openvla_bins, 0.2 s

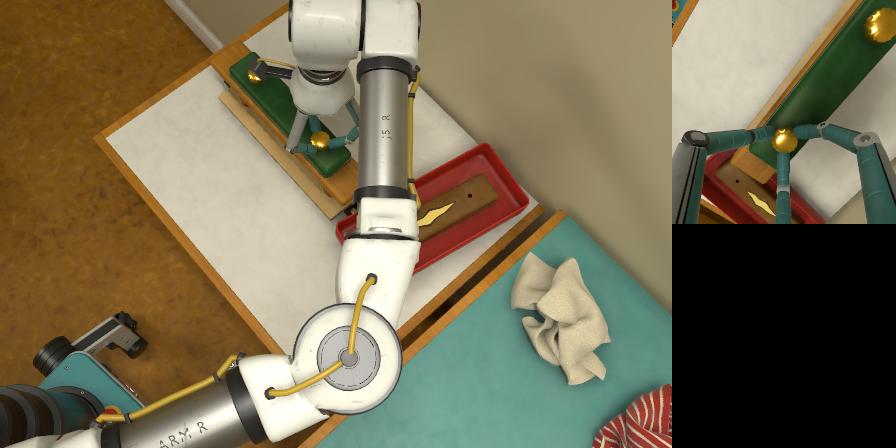R -23 -125 976, -4 32 95, 65 -71 27, 22, tips 0 -18 198, 16 9 198, -15 8 199. Camera 1018, 3 -33 -94

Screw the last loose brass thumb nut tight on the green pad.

128 128 128 125 156 208 11 128 128 128 128 128 128 128 128 128
